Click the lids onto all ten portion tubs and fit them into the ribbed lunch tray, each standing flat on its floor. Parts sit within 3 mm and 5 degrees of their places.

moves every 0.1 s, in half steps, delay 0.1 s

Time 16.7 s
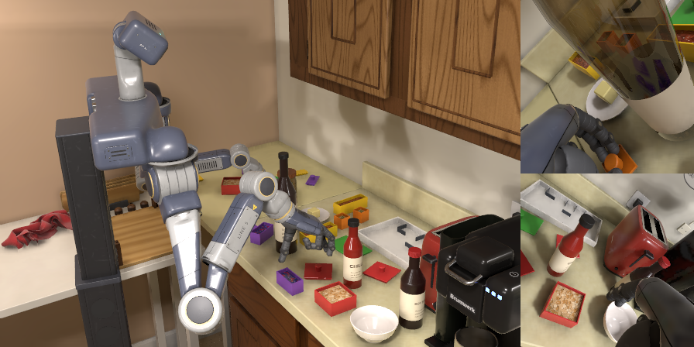C523 R523695575500600500596500528096t515488623i523606624m506606625r490540566l478539560e465694518 L507736720500600500402500478013t516467624i524439625m506439625r490460564l479461557e404696711

L506442499r500500497e512478530
L520426503500502500500r500500497l501499498e531464547
L541420506500504500500r500500497l500500498
L568438507499506502500l500500498
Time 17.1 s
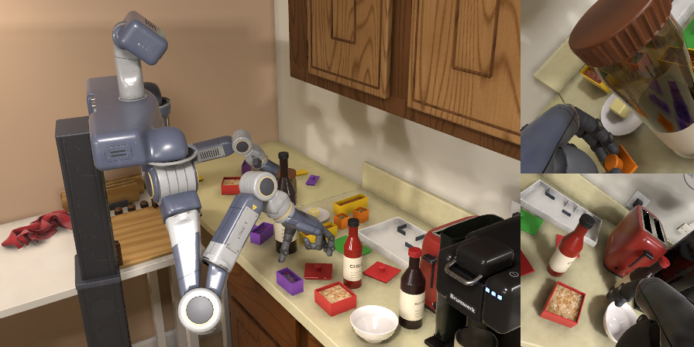C523 R523695575500600500596500528096t515488623i523606624m506606625r490540566l478539560e465694518 L511723720500600500402500480013t515467624i523439625m506439625r490460560l479460555e408691717

L588458505t501492498m499505498r500499497l500500498
L596474497500500500500i500505499l500499498e597460525
L600484489501496498500t501490498e597464512
L599492484501492498500t501490497i499505498m500505498r499499499l500499499e598468498
